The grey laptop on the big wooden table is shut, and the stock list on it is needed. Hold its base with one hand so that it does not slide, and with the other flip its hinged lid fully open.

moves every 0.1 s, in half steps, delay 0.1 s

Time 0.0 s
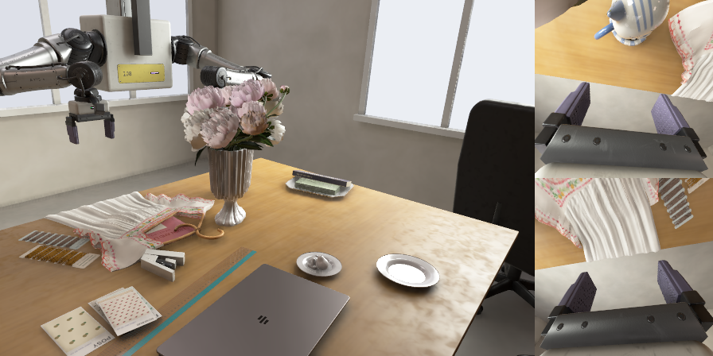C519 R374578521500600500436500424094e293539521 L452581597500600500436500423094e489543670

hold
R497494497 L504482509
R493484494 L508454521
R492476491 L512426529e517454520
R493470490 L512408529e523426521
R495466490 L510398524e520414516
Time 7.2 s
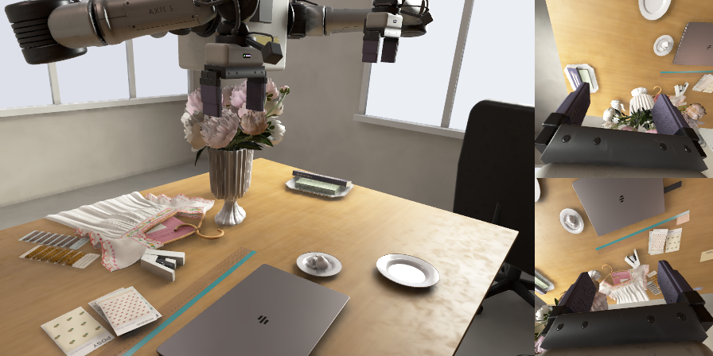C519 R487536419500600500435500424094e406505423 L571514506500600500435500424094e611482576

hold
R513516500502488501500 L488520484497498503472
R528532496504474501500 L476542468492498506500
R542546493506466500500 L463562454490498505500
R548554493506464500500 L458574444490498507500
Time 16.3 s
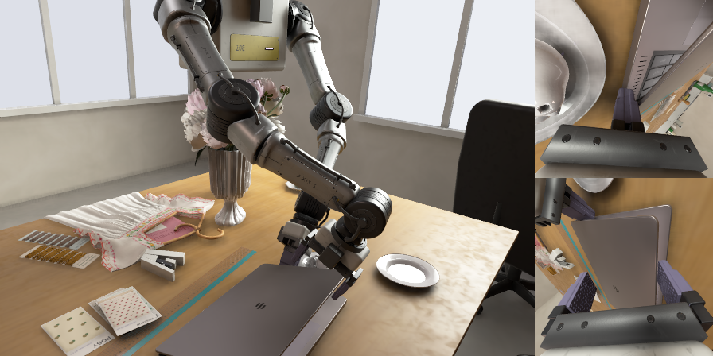C519 R529615416461589525575546453094e483538440 L516635446466577446459436435000e548553536

R491480504503500505500 L500516500
R488468505504500507500 L500518500
R481456509504500507500 L500520500
R476444512506500508500
R466434517508500509500
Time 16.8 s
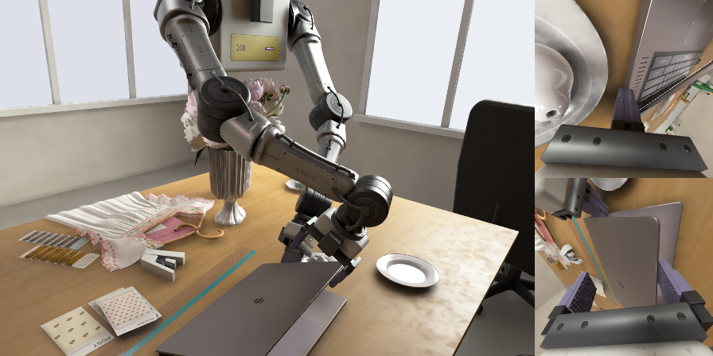C519 R527606417456586527573551454094e476537435 L516635446465576445460435436000e547554537

R456426523507500510500e437476459
R445424530e427458450
R438426534504500507500e423444448
R428432539e422438452
R423440544e418444461
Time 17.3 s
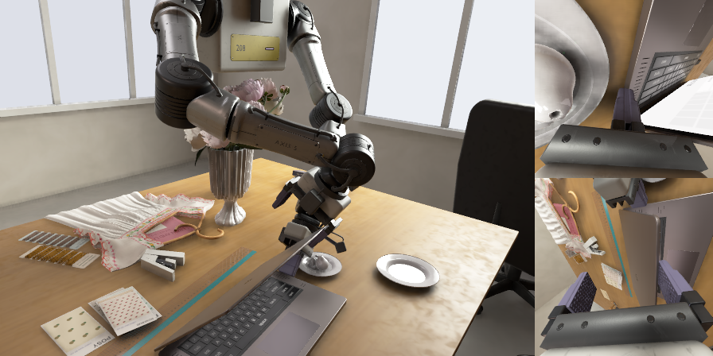C519 R514587425453583530570556456094e458525423 L516635446465576445460435436000e547554537

R415450548e416460473
R413460550
R415470548
R418478545
R423488542
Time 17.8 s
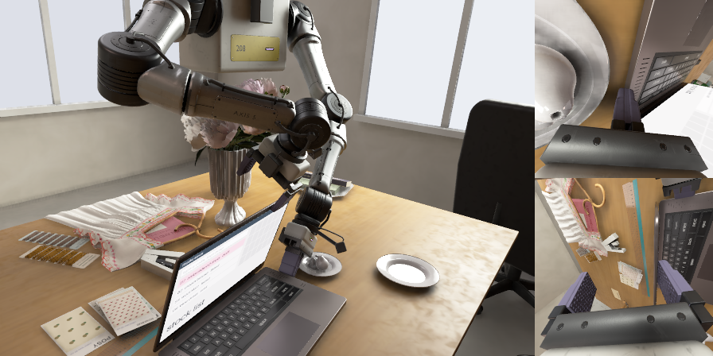C519 R495577437453583529571555456094e437518419 L516635446465576445460435436000e548554537

R428494539
R438500534
R446504528
R456506523
R461506518
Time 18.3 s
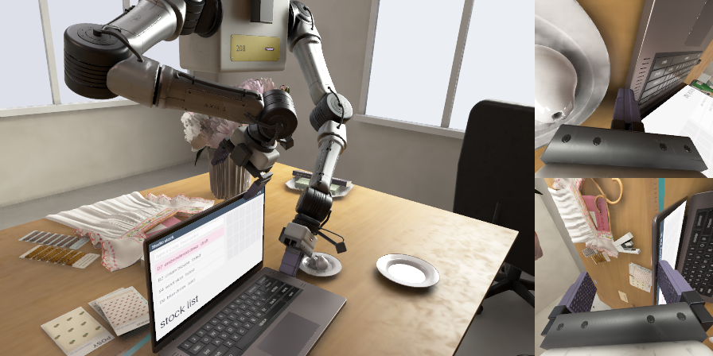C519 R482576445453583530570555456094e425516420 L516635446465576445460435436000e548554537

R469506514
R476506510
R479504506
R481504507
hold
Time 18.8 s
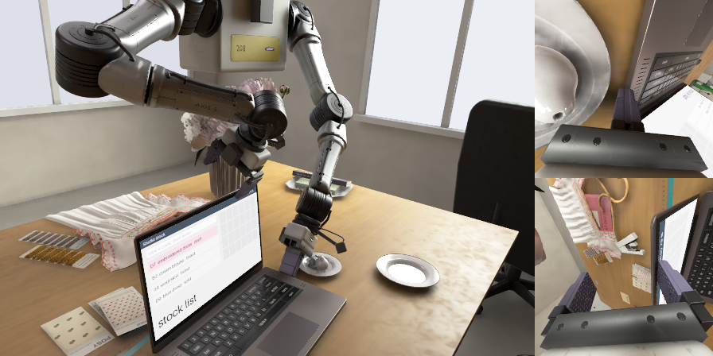C519 R479577447453583530571555455094e423516420 L516635446465576445459435436000e548554537

hold
hold
R497500495 L494510498
R510496488 L494504498
R517488484 L496494501
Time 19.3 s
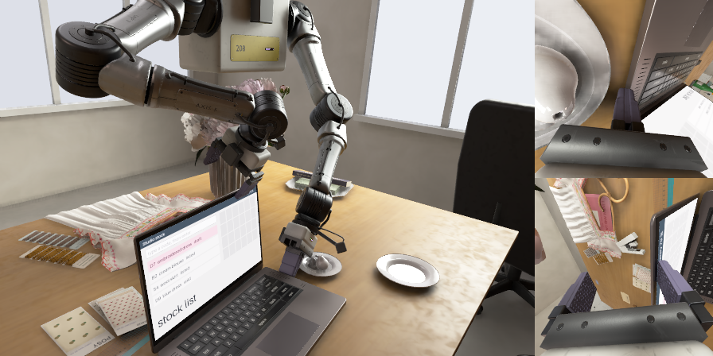C519 R480576446452583530570556456094e424516420 L516635446466576445459435436000e548554537

R524476482 L498480506502500501540
R526462474 L513462512500500500540e556476508
R530450463 L525450516501500498540
R531444451e521462485 L533438514500500500540
R527444443e523454484 L536428513500500500540
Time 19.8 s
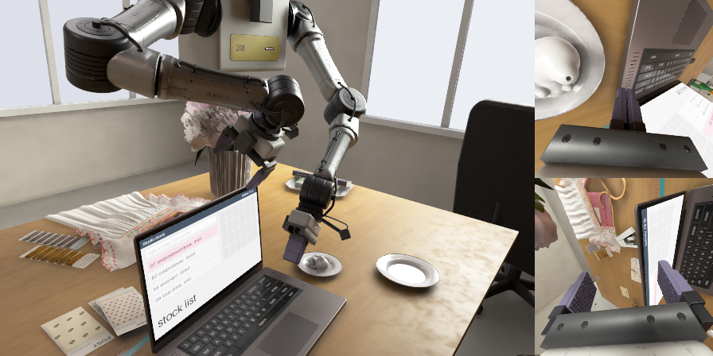C519 R487565438452582531569557456094e430511418 L520624449466577446459436435009e563548540

R522446438e521450485 L543422510500500500540
R518450437e520448487 L546424507500500500540
R515458442e515450490 L542434506500500500540
R510468451e517458492 L536444504499500502540
R506482464e512468495 L528462504499500502540
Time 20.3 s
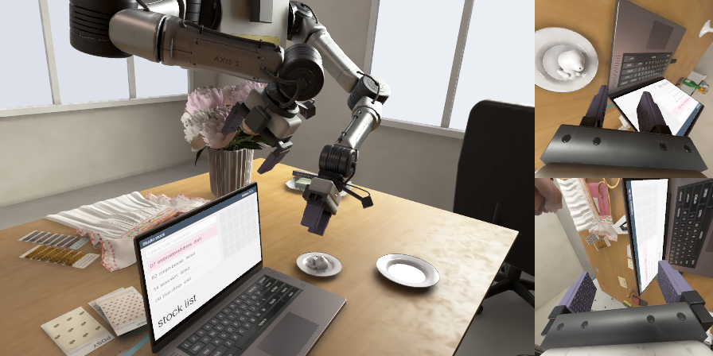C519 R492553422451582531569557456094e435498415 L532605451466577445459436435054e579539545

R502492478e505478497 L518478503500502500540
R499498489 L506490502
R499500498
hold
hold
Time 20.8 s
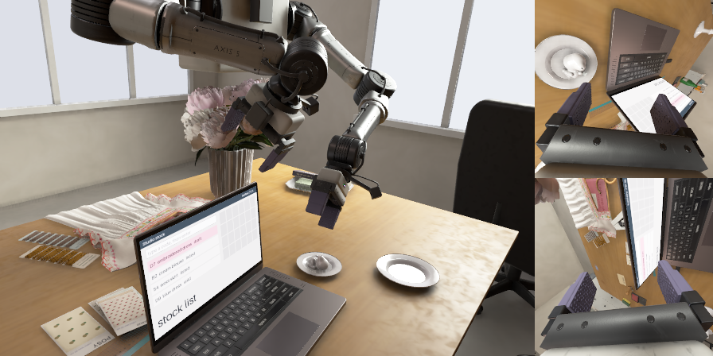C519 R492551419451582530569557456094e436495414 L534602451466577446459436435094e581536546

hold
hold
hold
hold
hold
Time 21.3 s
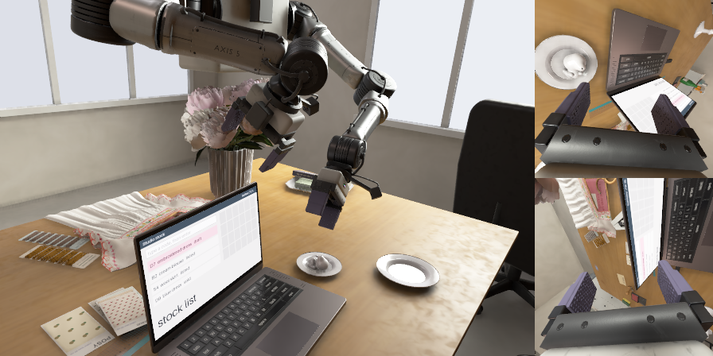C519 R492552419451582530569557456094e436495414 L534602451466577446459436435094e581537546

hold
hold
hold
hold
hold
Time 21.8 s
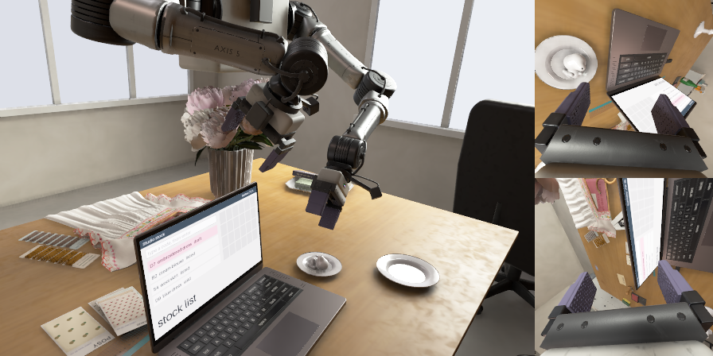C519 R492552419451582530569557456094e436495414 L534602451466577446459436435094e581537546

done
